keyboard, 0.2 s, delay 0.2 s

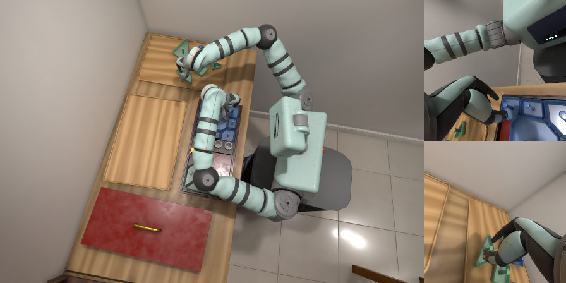R -106 850 608, 0 100 -1, -64 1 77, 13, tips 13 21 104, 13 57 106, 6 36 62. L 110 854 436, 0 100 0, -81 0 -59, 14, tips 12 -21 105, 13 -58 105, 5 -37 62. Base. Camera 978, 3 95 31, 100 -3 0

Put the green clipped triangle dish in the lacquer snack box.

B -2 -3 1.2
